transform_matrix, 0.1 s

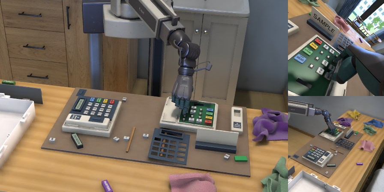R 616 171 64, -11 4 -99, 93 -34 -11, 19, tips 14 20 122, 15 71 123, 7 36 86, -8 32 78, -18 32 71. Base. Camera 1986 -190 1025, -83 12 -54, 12 99 3
matrix: 0.340 0.935 -0.106 0.616 0.941 -0.337 0.043 0.171 0.004 -0.114 -0.993 0.064; gripper: 0.019; thumb: 0.014 0.020 0.122; index: 0.015 0.071 0.123; middle: 0.007 0.036 0.086; ring: -0.008 0.032 0.078; little: -0.018 0.032 0.071
base: 0.000 0.000 0.000

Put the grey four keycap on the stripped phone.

matrix: 0.339 0.933 -0.120 0.607 0.941 -0.337 0.043 0.174 0.000 -0.128 -0.992 0.076; thumb: 0.015 0.022 0.122; index: 0.015 0.070 0.123; middle: 0.007 0.036 0.087; ring: -0.008 0.031 0.078; little: -0.018 0.032 0.070
